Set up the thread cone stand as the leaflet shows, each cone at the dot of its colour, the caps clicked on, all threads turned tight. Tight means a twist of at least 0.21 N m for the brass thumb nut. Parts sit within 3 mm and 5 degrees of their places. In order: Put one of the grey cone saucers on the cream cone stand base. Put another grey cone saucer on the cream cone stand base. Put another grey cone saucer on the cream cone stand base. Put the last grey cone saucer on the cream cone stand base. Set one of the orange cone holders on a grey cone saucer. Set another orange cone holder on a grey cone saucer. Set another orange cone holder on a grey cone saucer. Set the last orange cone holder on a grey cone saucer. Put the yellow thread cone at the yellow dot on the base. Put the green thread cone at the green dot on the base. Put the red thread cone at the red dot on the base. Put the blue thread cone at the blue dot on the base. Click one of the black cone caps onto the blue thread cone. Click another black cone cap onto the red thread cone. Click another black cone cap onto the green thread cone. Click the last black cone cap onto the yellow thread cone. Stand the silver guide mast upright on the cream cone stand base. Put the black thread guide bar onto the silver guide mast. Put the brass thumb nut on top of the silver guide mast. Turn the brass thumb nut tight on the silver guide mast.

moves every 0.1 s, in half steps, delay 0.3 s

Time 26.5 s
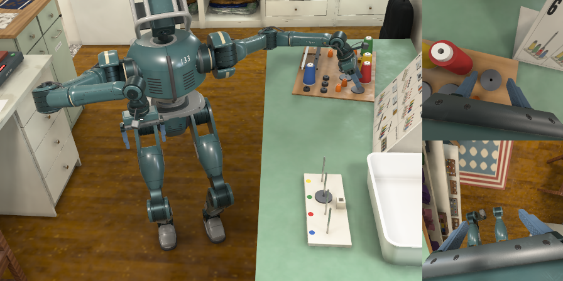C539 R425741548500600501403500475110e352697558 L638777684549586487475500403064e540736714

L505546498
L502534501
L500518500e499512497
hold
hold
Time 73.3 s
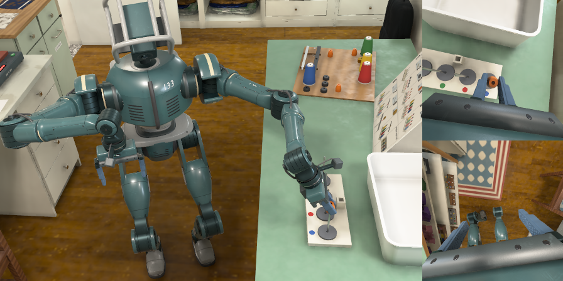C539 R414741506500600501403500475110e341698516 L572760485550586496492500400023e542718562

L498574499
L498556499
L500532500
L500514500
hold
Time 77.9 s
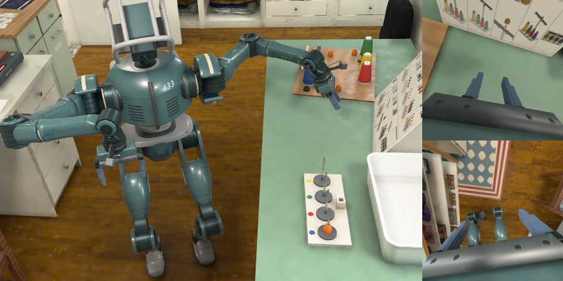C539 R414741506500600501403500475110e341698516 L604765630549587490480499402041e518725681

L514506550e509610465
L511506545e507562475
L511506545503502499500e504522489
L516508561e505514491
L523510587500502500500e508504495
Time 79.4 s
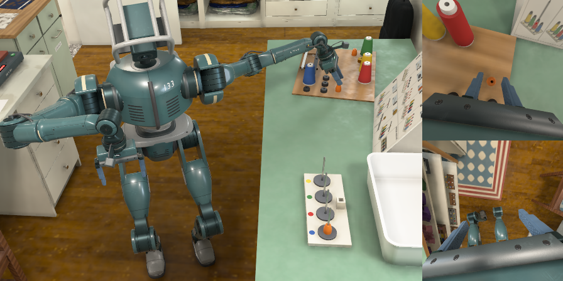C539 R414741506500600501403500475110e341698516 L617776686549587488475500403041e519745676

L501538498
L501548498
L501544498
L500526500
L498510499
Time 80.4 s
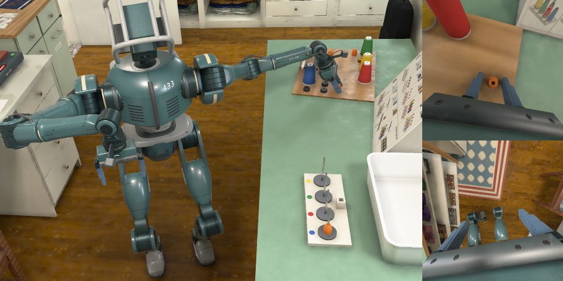C539 R414741506500600501403500475110e341698516 L617786685549587488475501403041e518749674

hold
hold
hold
L500496500
L499476497
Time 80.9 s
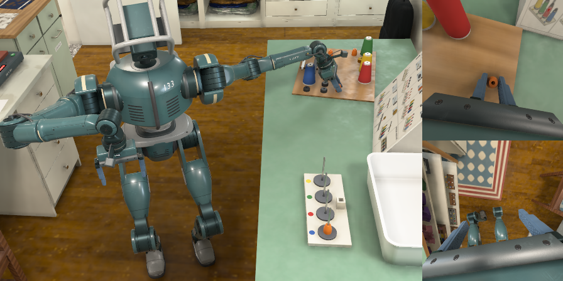C539 R414741506500600501403500475110e341698516 L617786685549586487475500403024e518749674

L497456486e501490504
L489452453502498501500e492498505
L480462420e483508506
L475472399499498502500e483520500
L473476394497498501500e497544480
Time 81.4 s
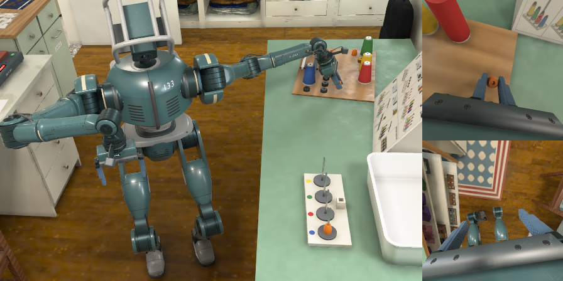C539 R414741506500600501403500475110e341698516 L617780683549586488476500403024e518748675

L473478392498498499500e505552468
L473480392500498500500e508536473
L473482392499498502500e513516483
L473480392499496502500e518508485
L473480392e523504483
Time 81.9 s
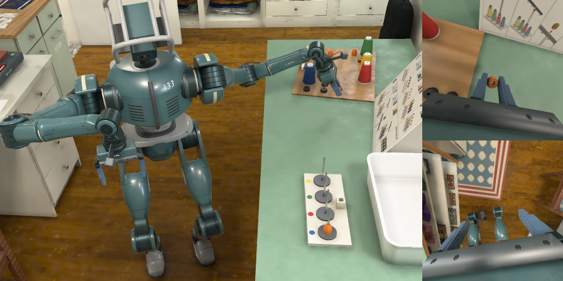C539 R414741506500600501403500475110e341698516 L610773657549586489478500402024e515755672

L475480393500498500500e528500481
L475480393500498500500e535496479
L473480392e540480485
L473480394498498499500e545464489
L472482396e549462482
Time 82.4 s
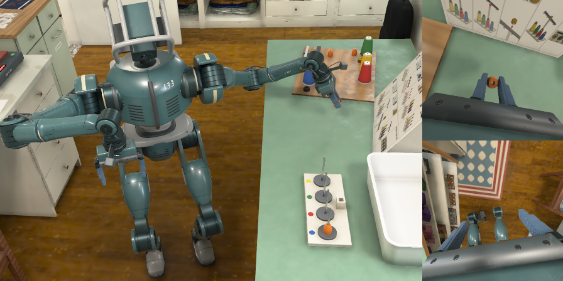C539 R414741506500600501403500475110e341698516 L604768628549587491481501402024e520758668

L473482392499496502500e560450477
L475482393
L473482394500498500500
L473480394500498500500
L475480395500496500500e563454434
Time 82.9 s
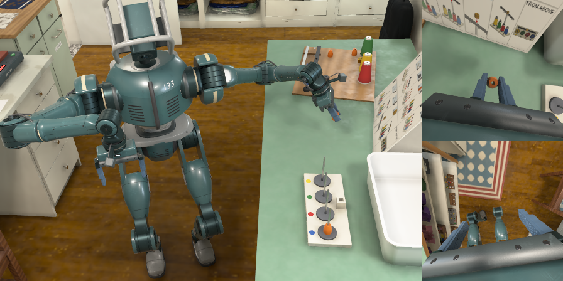C539 R414741506500600501403500475110e341698516 L597763600549587492483500401024e533749663

L475480395e559450426
L475478395498498499500
L475478395498498499500
L475480395499496502500
L475482393499496502500
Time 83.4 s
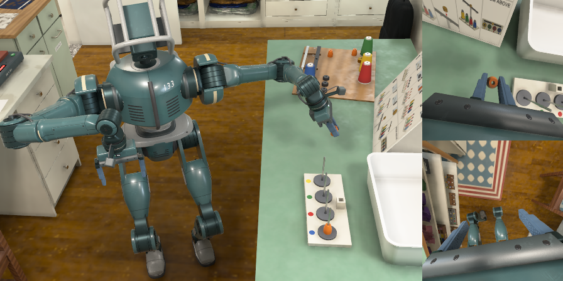C539 R414741506499600501403500475110e341698516 L590758572550587493486501401024e550736647

L475482395
L475480395498498499500e509430399
L475480395e499428397
L475478393500498500500e490436394
L475478393500498500500e482450393
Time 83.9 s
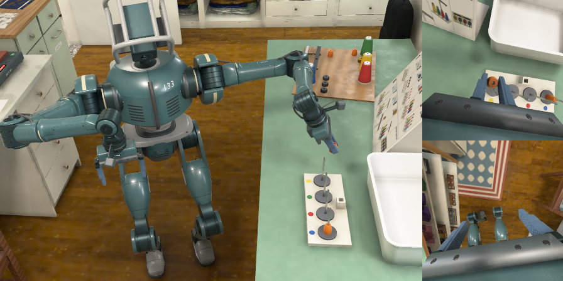C539 R414741506499600501403500475110e341698516 L583752543549587495489500401024e559716623

L473482392500498500500e473458392
L475486395498498499500
L476496402499498497500
L484518434
L492536469
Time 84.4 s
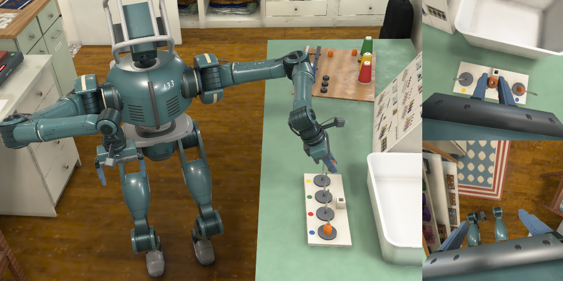C539 R414741506499600501403500475110e341698516 L577747515549587496491500400024e556701595

L500528494
L500512500
hold
hold
L499506504
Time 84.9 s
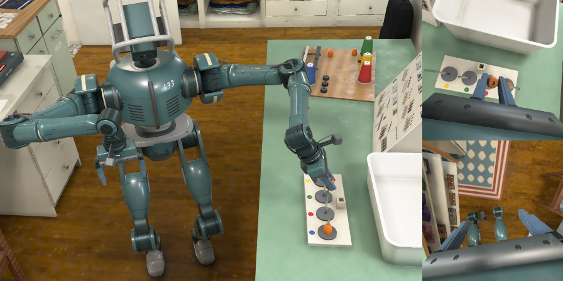C539 R414741506499600501403500475110e341698516 L574752503550586496492500400024e551700580

L496514505
L497516503
L498518499
L498528499
L500542500
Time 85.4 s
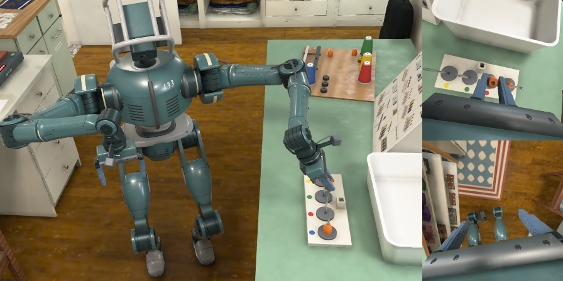C539 R414741506500600501403500475110e341698516 L573754504550586496492500400024e551701580

L499564502
L499578502e500522489
L499584502501500503500
L499580502
L499566502
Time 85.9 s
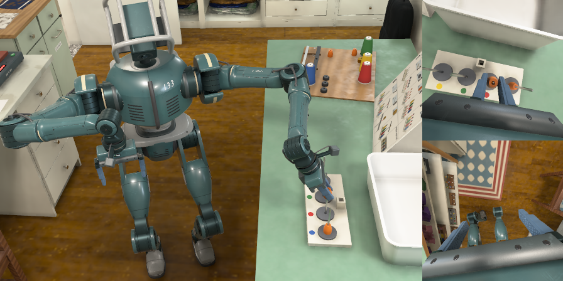C539 R414741506500600501403500475110e341698516 L573765504551586495492500400024e552704580

L499546502
L499524502
hold
hold
L499502502500500500517
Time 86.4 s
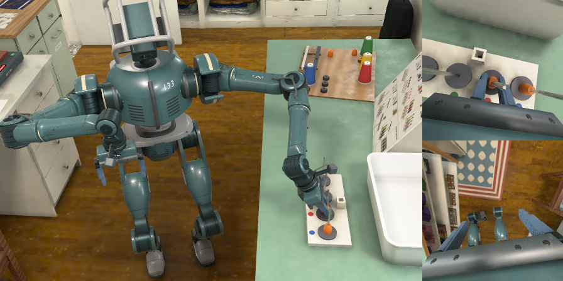C539 R414741506500600501403500475110e341698516 L573782504550586496492500400024e551710577

hold
hold
hold
hold
L500498500
L494486500
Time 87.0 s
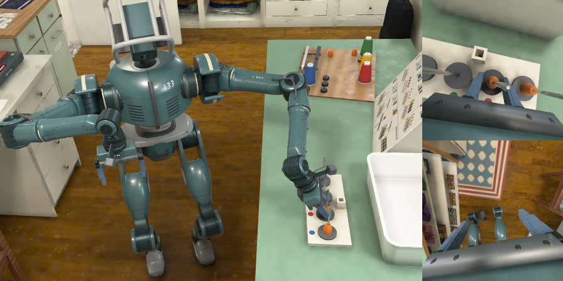C539 R414741506500600501403500475110e341698516 L573782504550586496492500400041e551711577

L482468502
L480438501
L491410501
L497392501e497454514
L501388504
L505404527502496501500
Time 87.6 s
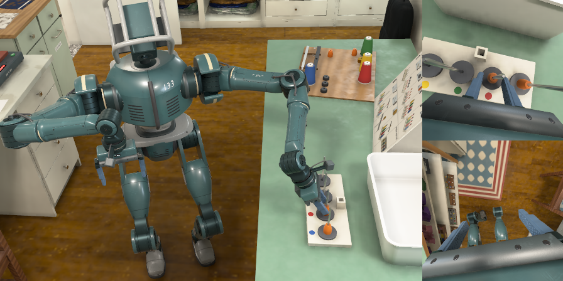C539 R414741506500600501403500475110e341698516 L570775504550586495492500400041e552708578

L514442567502492501500
L519476599500490500500
L523498611500490500500
L523508613500490500500
L522512615503488499500
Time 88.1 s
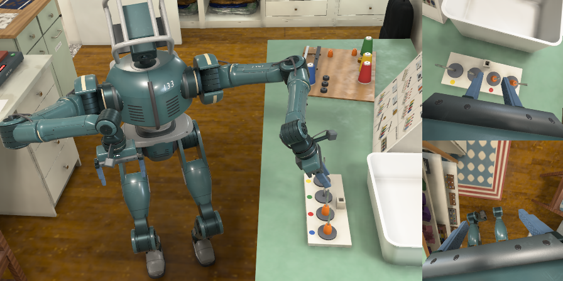C539 R414741506500600501403500475110e341698516 L571751511550587497494500400041e553700586

L520510614503488499500
L520510614500490500500
L523510613500490500500
L523510613500488500500
L521510612502488501500
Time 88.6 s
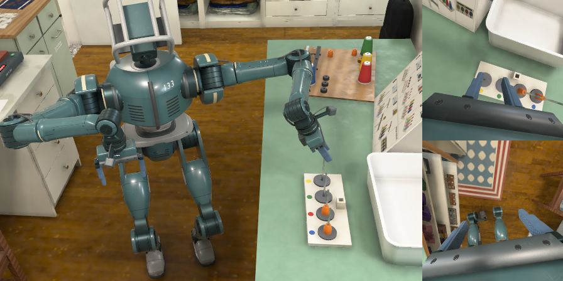C539 R414741506500600501403500475110e341698516 L577752540550586502504500400041e560710613

L521510612502490501500
L521510612500490500500e459554587
L521512612500488500500e453536587
L523510613502488501500e448514590
L523510613502490501500e441496591
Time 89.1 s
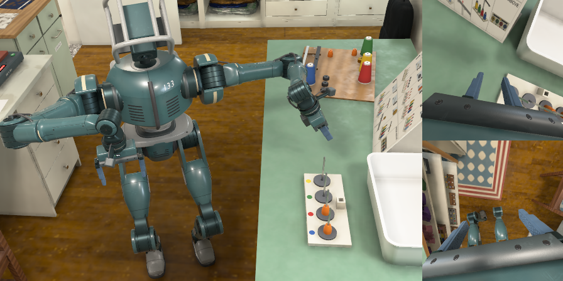C539 R414741506500600501403500475110e341698516 L582754570549587506513500401041e555728638

L521510612500490500500e435476589
L521510612500488500500e430468585
L522508615500488500500
L521508610500490500500
L523510613500490500500
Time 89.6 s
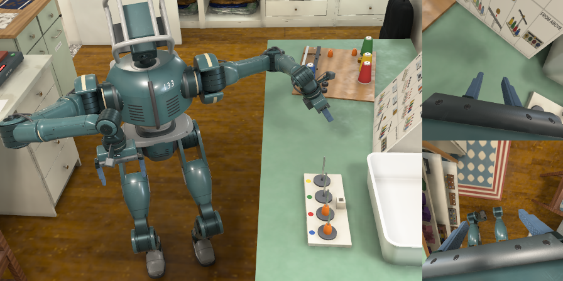C539 R414741506500600501403500475110e341698516 L588757600549587511522500403041e540730663

L523510613500490500500e437512539
L522510615500488500500e438512535
L521510612500488500500e448510526
L519508599501490498500e460520515
L517504576501494498500e481562495
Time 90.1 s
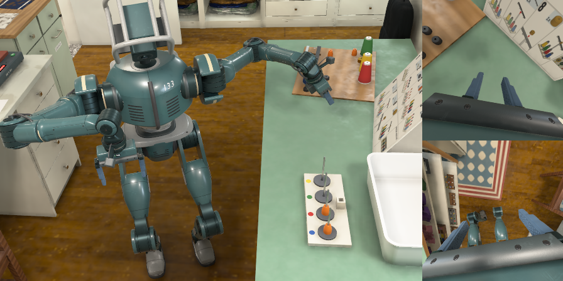C539 R414741506500600501403500475110e341698516 L594759630547587516532500405041e522729678

L515500559501496498500e500606470
L513502552503494499500e513614454
L514502561502492501500e516592450
L518504585500492500500e511566459
L519508605500490500500e505536476
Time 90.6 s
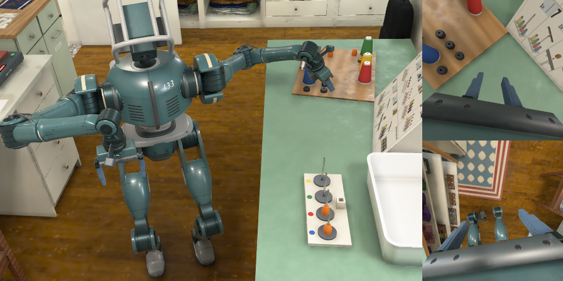C539 R414741506500600501403500475110e341698516 L598761654546587519539499408041e514742679

L520510614502488501500e499508496
L523508613503490499500e501486509
L524506615503490499500e502476513
L524504615501488498500e508468514
L523504613501488498500e513464511
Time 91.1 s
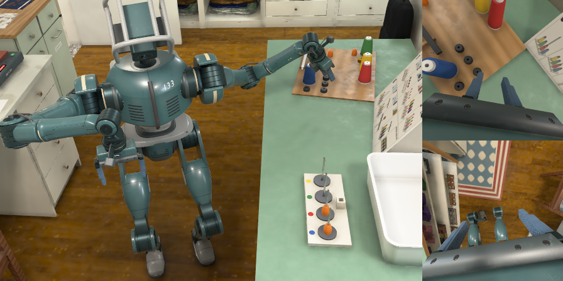C539 R414741506500600501403500475110e341698516 L602763677544587522546500411041e516757671

L523506613503488499500e520460509
L523508613503490499500e528454506
L521514599501492498500e529456502
L515528565501494498500e518478496
L508532531
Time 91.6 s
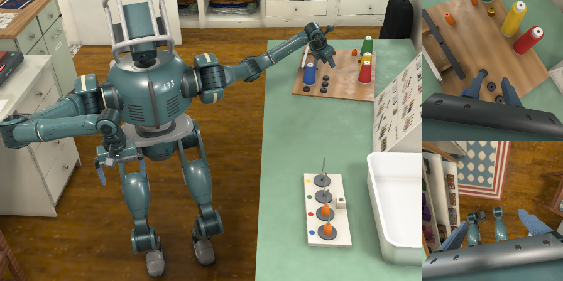C539 R414741506500600501403500475110e341698516 L607766707541587527554500416041e519749674

L505518508503498499500
hold
hold
L502498501
hold
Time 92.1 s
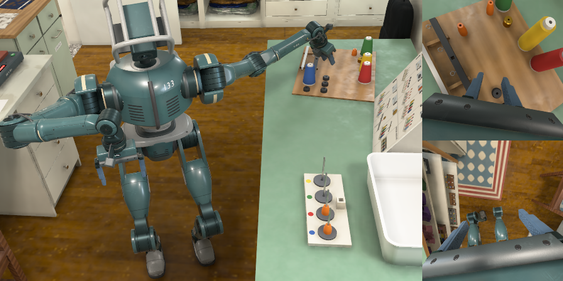C539 R414741506500600501403500475110e341698516 L610772722540587528558500419041e523744673

hold
B498501500
B490506500
B477513500
B464520500
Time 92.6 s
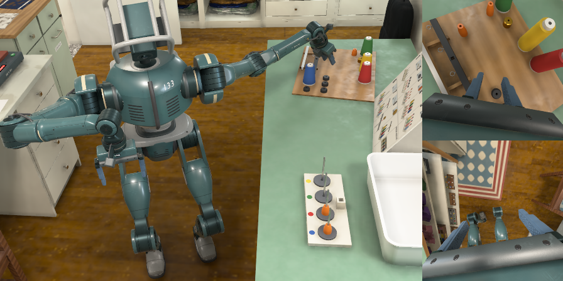C539 R414741506500600501403500475110e341698516 L610772722540587529558500419041e523744673

B454525501
L499502502 B448528501
B447529501
B450528500
B459523500
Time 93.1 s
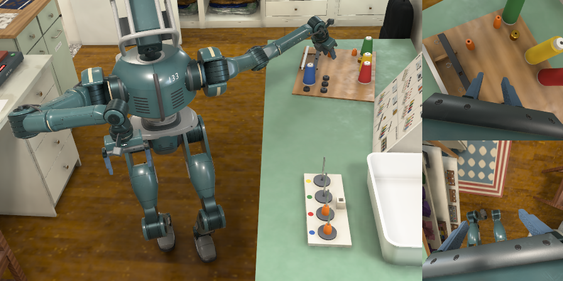C539 R418741521500600501403500475110e345698531 L614772737540587529558500419041e527744688

B470517500
B483509500
hold
hold
hold
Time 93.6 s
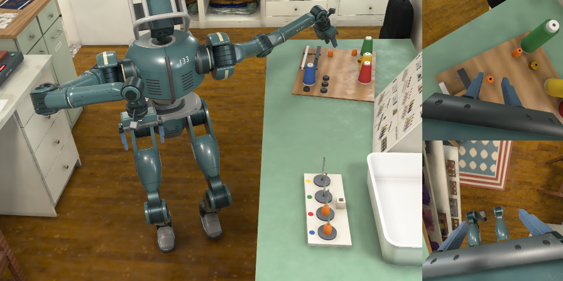C539 R425741548499600501403500475110e352698557 L621772764540587529558500419041e534744715

hold
hold
hold
hold
L501508498
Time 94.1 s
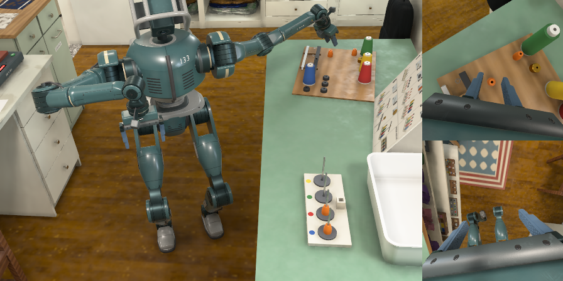C539 R425741549500600501403500475110e352698558 L621772765540587529558500419041e534744716

L501516496
L502520494
L502524494501500498500
L501534498
L500546500
